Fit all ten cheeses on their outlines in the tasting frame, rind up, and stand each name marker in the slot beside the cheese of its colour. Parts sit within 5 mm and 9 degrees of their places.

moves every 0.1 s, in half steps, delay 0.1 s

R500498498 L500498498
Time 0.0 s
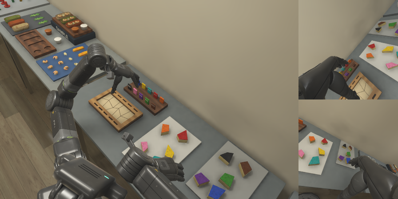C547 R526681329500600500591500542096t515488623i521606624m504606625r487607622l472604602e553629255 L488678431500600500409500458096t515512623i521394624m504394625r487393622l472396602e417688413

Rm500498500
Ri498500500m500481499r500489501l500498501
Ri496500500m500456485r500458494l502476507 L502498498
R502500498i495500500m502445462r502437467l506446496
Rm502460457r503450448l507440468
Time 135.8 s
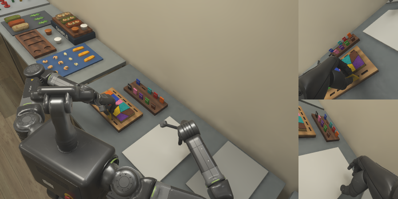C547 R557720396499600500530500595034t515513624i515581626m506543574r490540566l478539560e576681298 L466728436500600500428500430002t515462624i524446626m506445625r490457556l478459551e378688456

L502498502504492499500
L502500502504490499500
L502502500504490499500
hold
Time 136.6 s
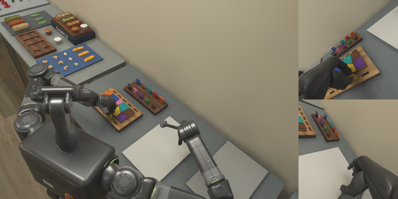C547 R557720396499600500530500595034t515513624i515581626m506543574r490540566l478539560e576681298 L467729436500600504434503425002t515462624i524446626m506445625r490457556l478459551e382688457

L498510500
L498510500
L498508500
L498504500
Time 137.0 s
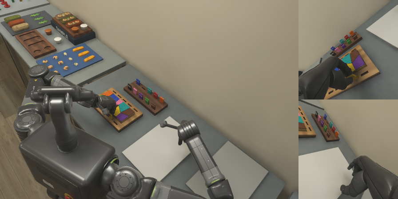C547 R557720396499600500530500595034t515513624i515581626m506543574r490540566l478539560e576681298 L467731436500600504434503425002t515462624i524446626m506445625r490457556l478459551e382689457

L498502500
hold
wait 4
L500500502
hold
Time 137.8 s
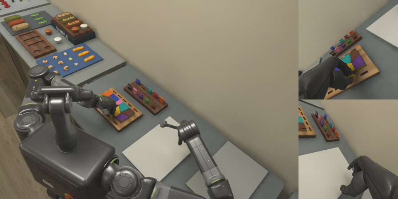C547 R557720396499600500530500595034t515513624i515581626m506543574r490540566l478539560e576681298 L467731436500600504434503425002t515462624i524446626m506445625r490457556l478459551e382690457

hold
hold
L498500500t502492497i499505498m500504498
Lt501497499i500502499m500501499
Lt500501500i500499500m500499500
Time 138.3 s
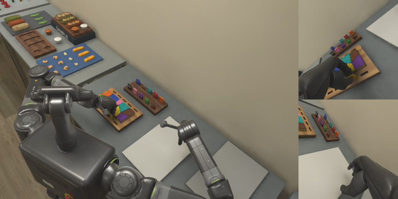C547 R557720396499600500530500595034t515513624i515581626m506543574r490540566l478539560e576681298 L467732436500600504434503425002t515463624i524446626m506445625r490457556l478459551e382690457

L498496500t500501500i500498500m500498500
L498482500t500502500i499498500m500498500
L500466500t500502500i500498500m500498500
L511460508t500505500i500493500m500495500r500501501l500501501e510470503
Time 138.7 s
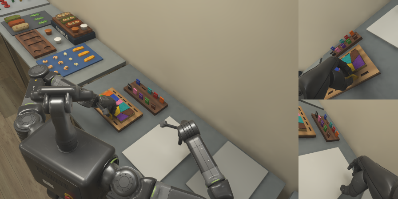C547 R557720396499600500530500595034t515513624i515581626m506543574r490540566l478539560e576681298 L467730436500600504434503425006t515465624i524444626m506442625r490457556l478459551e382690457

L527464520498502500500t500509500i500489500m500490500r500502504l500501504
L561476541m500492500l500501503
L589488559498504500500r500502504l501501506
L611498574498506500500r500501505
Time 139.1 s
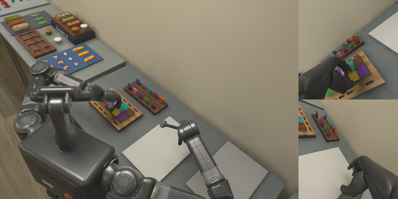C547 R556720396499600500530500595034t515513624i515581626m506543574r490540566l478539560e576681298 L475724441500600503433502426024t515473624i524434626m506433625r490459560l478460554e386685457

L622500582498506500500l501501504e586500506
L625500584498506500500r500499503e595498501
L624498582498506500500r500500502e598498496
L612502576e592504491
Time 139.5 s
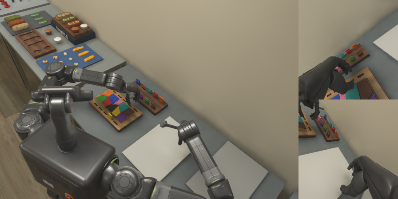C547 R557720396499600500530500595034t515513624i515581626m506543574r490540566l478539560e576681298 L498724457499600500430500429026t515474624i524433626m506433625r490460565l479461559e402685459

L596508566498504498500r500500501e583506487
L566518546
L535522525
L513520510
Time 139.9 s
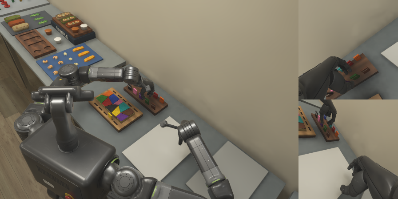C547 R557720396499600500530500595034t515513624i515581626m506543574r490540566l478539560e576681299 L515727468499600499428498430026t515474624i524433626m506433625r490460566l479461559e418686456

hold
L498502500
hold
hold
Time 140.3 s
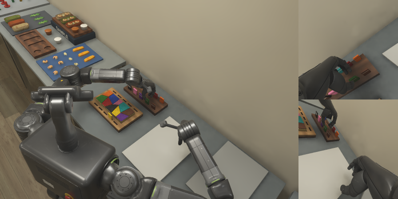C547 R557720396499600500530500595034t515513624i515581626m506543574r490540566l478539560e576681299 L517729469500600499428499430026t515474624i524433626m506433625r490460566l479461559e420688456

hold
L496506497t500497500i500504500m500502500
L494512497t500495500i500506500m500504500
L496516497t500495500i500506500m500504500
L496514499t500495500i500506500m500504500
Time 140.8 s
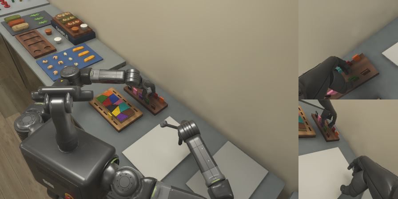C547 R557720396499600500530500595034t515513624i515581626m506543574r490540566l478539560e576681298 L516730468500600499428499430021t515471624i524436626m506435625r490460566l479461559e419689456

L498510500t500496500i500506500m500504500
L498506500t500496500i500506500m500504500
L498502500t500496500i500507499m500505500
Lt500495500i500506499m500505500
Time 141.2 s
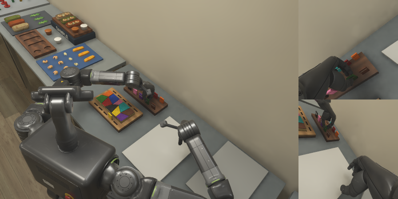C547 R557720396499600500530500595034t515513624i515581626m506543574r490540566l478539560e576681298 L516733468500600499428499430009t515466624i524443626m506440625r490460566l479461559e419690456

Lt500495500i500503500m500505500
Lt500500499i499500500m500505500
Lt500501499m500505500
L496496499t500493498i499504499m500501499
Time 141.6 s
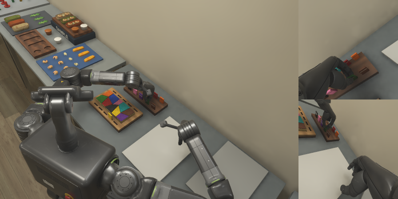C547 R557720396499600500530500595034t515513624i515581626m506543574r490540566l478539560e576681298 L516733468500600499428499430004t515464625i524446626m507445626r490460566l479461559e419690456

L496484499t501487497i499506498m499501498r500500498l500499498
L494466499t501484496i499507498m499502498r500500497l501500497
L482448497t501487496m499505497r500500497l501500497
L462440495r500500497l501499497
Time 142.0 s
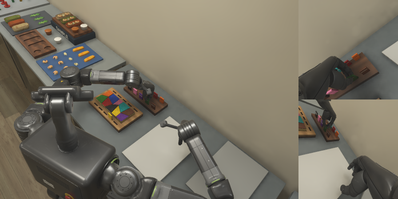C547 R557720396499600500530500595034t515513624i515581626m506543574r490540566l478539560e576681298 L516730468500600499428499430002t515463625i524447626m506445625r490460564l479461558e419689456

L426456492i498508497r500500497l501500498e434476513
L393478487r500500497l500500498e403488513
L367494485t502488496r500500497l500500498e376500509
L355498484e363504499
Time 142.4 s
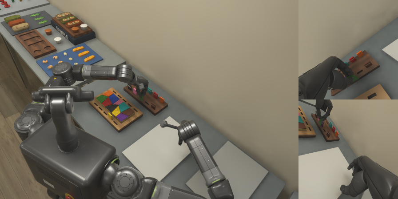C547 R557720396499600500530500595034t515513624i515581626m506543574r490540566l478539560e576681299 L504723467500600500429500430001t514463625i525447626m506445625r490460561l479461555e408685458

L351502483i497507497r500499497l500499498
L353498481
L353498481
L353498481r500499499l500499499
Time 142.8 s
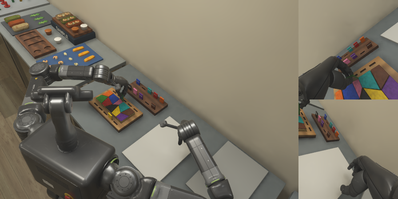C547 R557720396499600500530500595034t515513624i515581626m506543574r490540566l478539560e576681298 L477722464500600500429500430001t514463625i524447626m506445625r490459557l479459552e381686456

L361500484
L373502486
L407508489t503488496r499498499
L441516492
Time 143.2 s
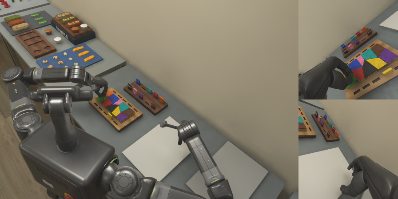C547 R556720396499600500530500595034t515513624i515581626m506543574r490540566l478539560e576681298 L450722461500600500428500430001t514462625i524447626m506445625r490459557l478459551e354687445

L474522496
L492526501
L500520502
hold
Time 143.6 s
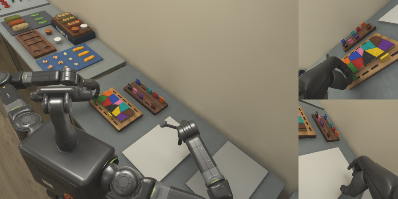C547 R556720396499600500530500595034t515513624i515581626m506543574r490540566l478539560e576681298 L442726460500600500428500430001t515462624i524447626m506445625r490457556l478458551e346688439

L500502500
hold
hold
L500500500
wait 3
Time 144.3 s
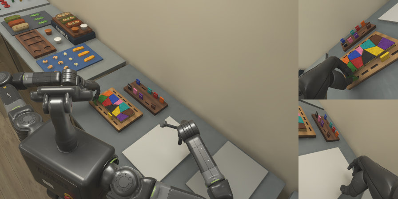C547 R556720396499600500530500595034t515513624i515581626m506543574r490540566l478539560e576681298 L442728460500600499428499430001t515462624i524447626m506445625r490457556l478458551e346688439

L500500500500498498500
L500500502500492498500
L502502502501488496500e498494500
L504502501501488496500
L504502501503490496500
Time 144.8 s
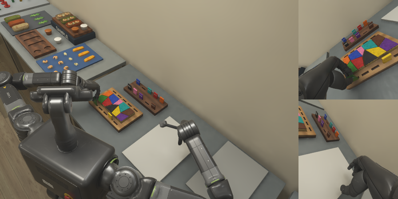C547 R556720396499600500530500595034t515513624i515581626m506543574r490540566l478539560e576681298 L443728460502600500432501426001t515462624i524447626m506445625r490457556l478458551e346688439

L502502500
L500504500
L500504500
L500508500
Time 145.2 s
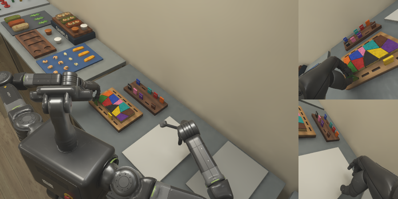C547 R556720396499600500530500595034t515513624i515581626m506543574r490540566l478539560e576681298 L443729460503600501435502424001t515462624i524447626m506445625r490457556l478458551e347688439

L500508502t503489497i498509497m500505498
L500510500
L498508500
L498508500
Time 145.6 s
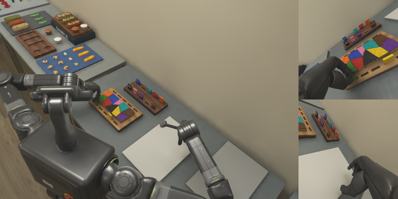C547 R556720396499600500530500595034t515513624i515581626m506543574r490540566l478539560e576681298 L443731460503600501435502424002t515463625i524448626m506445625r490457556l478458551e347689439

hold
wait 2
L500498500t502491497i498506497m500503498
L500496500t501497499i499502499m500501499
Lt500501500i500499500m500499500
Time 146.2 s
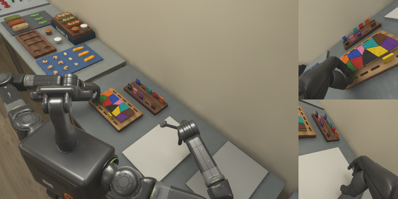C547 R556720396499600500530500595034t515513624i515581626m506543574r490540566l478539560e576681298 L443732460503600501435502424002t515463625i524448626m506445625r490457556l478458551e346689439

L500494500t500501500i500499500m500499500
L500482500t500502500i500498500m500498500
L502468502t500502500i500498500m500497500
L512462512t500505500i500493500m500494500r500501501l500501501
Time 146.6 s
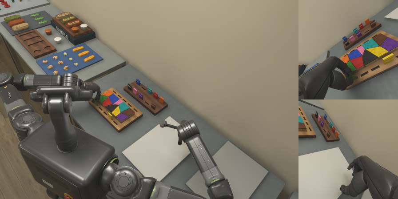C547 R556720396499600500530500595034t515513624i515581626m506543574r490540566l478539560e576681298 L443731460503600501435502424006t514465625i524446626m506443625r490457556l478458551e346689439

L529468524498502500500t501509499i500488499m500490500r500501502l500501504
L560480545498504500500i500489499r500502506l500501503
L586490567500504502500t501504500i500493500r500501504l501501505
L606498582500506502500t500501500r501503504l501501504e608500562
